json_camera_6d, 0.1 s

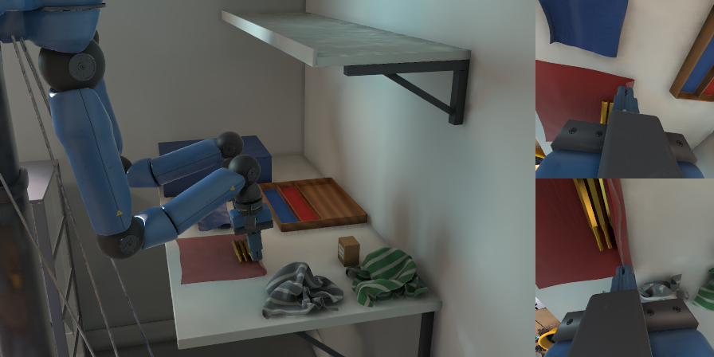R -28 187 1383, 12 92 37, 97 -19 17, 2. L -74 117 1569, 12 92 37, 97 -20 17, 2. Base. Camera 709, -1 -94 -35
{"right": {"position": [-0.028, 0.187, 1.383], "rotation": [-0.228, -0.340, 0.912, 0.966, -0.193, 0.169], "gripper": 0.002}, "left": {"position": [-0.074, 0.117, 1.569], "rotation": [-0.227, -0.335, 0.914, 0.966, -0.197, 0.168], "gripper": 0.002}, "base": [0.000, 0.000, 0.000]}

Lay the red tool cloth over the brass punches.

{"right": {"position": [-0.039, 0.190, 1.381], "rotation": [-0.228, -0.341, 0.912, 0.963, -0.219, 0.159], "gripper": 0.000}, "left": {"position": [-0.085, 0.121, 1.568], "rotation": [-0.227, -0.336, 0.914, 0.962, -0.222, 0.157], "gripper": 0.005}, "base": [0.000, 0.000, 0.000]}
